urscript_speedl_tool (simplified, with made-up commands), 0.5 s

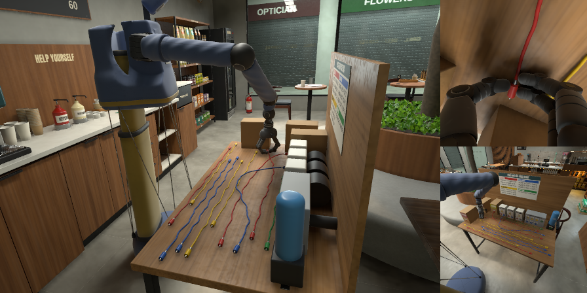R 278 635 1617, 0 100 6, -98 1 -18, 11, tips 0 -17 158, 15 17 159, -15 16 160. Base. Camera 637, -2 34 94, 100 5 0

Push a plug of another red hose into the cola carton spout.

speedl(in_tool([0.000, 0.000, 0.000, 0.00, 0.00, 0.00]), a=5)
rq_move(236)
set_thumb([0.000, -0.007, 0.000])
set_index([0.000, -0.004, 0.000])
set_middle([0.000, 0.006, 0.000])
set_base([0.000, 0.000, 0.000])
